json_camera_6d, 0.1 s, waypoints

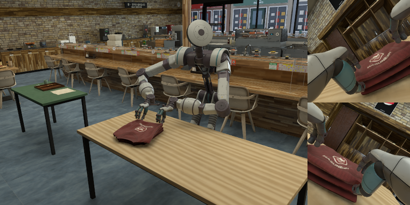R -121 138 2309, -27 93 -26, -42 -36 -83, 50, tips 21 23 153, 30 93 155, 6 94 155. L 55 164 2213, -28 93 -26, 43 36 83, 51, tips 21 -23 153, 30 -94 154, 6 -93 154. Base. Camera 909, -4 -95 -30
{"right": {"position": [-0.121, 0.138, 2.309], "rotation": [0.863, 0.119, -0.490, -0.423, -0.358, -0.832], "gripper": 0.050, "thumb": [0.021, 0.023, 0.153], "index": [0.030, 0.093, 0.155], "middle": [0.006, 0.094, 0.155]}, "left": {"position": [0.055, 0.164, 2.213], "rotation": [-0.858, -0.118, 0.500, 0.433, 0.357, 0.828], "gripper": 0.051, "thumb": [0.021, -0.023, 0.153], "index": [0.030, -0.094, 0.154], "middle": [0.006, -0.093, 0.154]}, "base": [0.000, 0.000, 0.000]}

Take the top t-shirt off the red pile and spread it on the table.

{"right": {"position": [-0.117, 0.131, 2.314], "rotation": [0.863, 0.118, -0.492, -0.425, -0.358, -0.831], "gripper": 0.050, "thumb": [0.021, 0.023, 0.153], "index": [0.030, 0.093, 0.155], "middle": [0.006, 0.094, 0.154]}, "left": {"position": [0.058, 0.158, 2.217], "rotation": [-0.858, -0.118, 0.500, 0.433, 0.357, 0.828], "gripper": 0.051, "thumb": [0.021, -0.022, 0.153], "index": [0.030, -0.094, 0.154], "middle": [0.006, -0.094, 0.154]}, "base": [0.000, 0.000, 0.000]}
